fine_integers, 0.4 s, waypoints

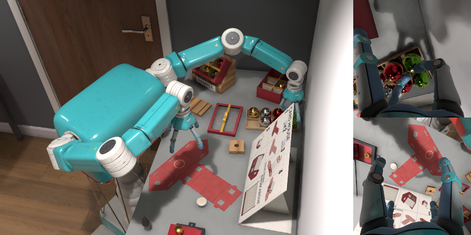R 352 38 266, 0 0 -100, 0 100 0, 126, tips 0 -73 123, 72 0 123, 0 72 123, -72 0 123. L 511 577 58, 0 0 -100, 67 74 0, 13, tips 0 13 111, 96 0 108, 0 -13 111, -92 0 112. Base. Camera 1026 -685 1341, -50 51 -70, 78 62 -9
35188,3788,26645,2,-31400,-5,12610,0,-7256,12322,7237,0,12328,0,7237,12328,-7237,0,12328,51073,57747,5838,11335,29266,18,1298,0,1322,11094,9634,0,10848,0,-1316,11108,-9207,0,11215,0,0,0

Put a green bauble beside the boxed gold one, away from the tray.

35166,3794,26654,2,-31410,-5,12610,0,-7253,12323,7235,0,12329,0,7235,12329,-7235,0,12329,51078,57767,5181,11329,29256,23,1286,0,1331,11088,9634,0,10864,0,-1337,11105,-9600,0,10822,-1,0,-1
